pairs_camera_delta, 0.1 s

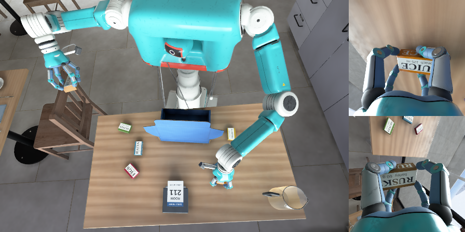R -409 -127 753, 23 84 50, -55 53 -64, 58, tips 0 -38 123, 34 0 122, 0 33 122, -39 0 122. L 201 277 841, 5 63 77, -54 -63 55, 49, tips 0 34 123, 29 0 122, 0 -28 121, -35 0 123. Base. Camera 918, -9 -42 -90

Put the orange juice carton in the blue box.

R: position x=+0 y=+0 z=+0 grip=-15 thumb thumb_x=-1 thumb_y=+15 thumb_z=-4 index index_x=-9 index_y=-7 index_z=-2 middle middle_x=-7 middle_y=-8 middle_z=-2 ring ring_x=+22 ring_y=-7 ring_z=-6 | L: position x=-2 y=-8 z=-18 rotation rx=-0.2 ry=+0.0 rz=+0.0 grip=-14 thumb thumb_x=+0 thumb_y=-15 thumb_z=-5 index index_x=-15 index_y=+1 index_z=-5 middle middle_x=+0 middle_y=+14 middle_z=-5 ring ring_x=+23 ring_y=+1 ring_z=-8 | base forward=+0 left=+0 turn_left=+0.0
